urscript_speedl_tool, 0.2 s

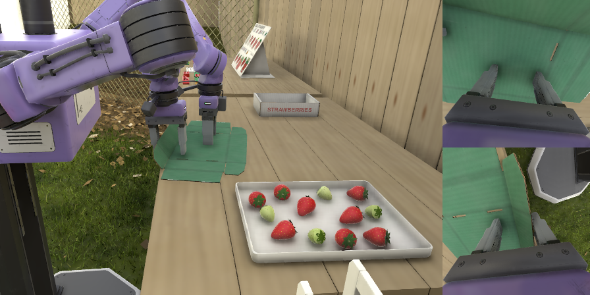R -123 347 832, 7 100 0, -99 7 8, 59. L -24 350 946, 1 100 0, 8 0 100, 70. Camera 364, 1 38 93, 100 -3 0

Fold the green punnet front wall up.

speedl(in_tool([-0.001, -0.006, 0.014, -0.14, 0.00, 0.00]), a=5) # right
rq_move(181) # right
speedl(in_tool([0.000, 0.000, 0.000, 0.00, 0.00, 0.00]), a=5) # left
rq_move(65) # left
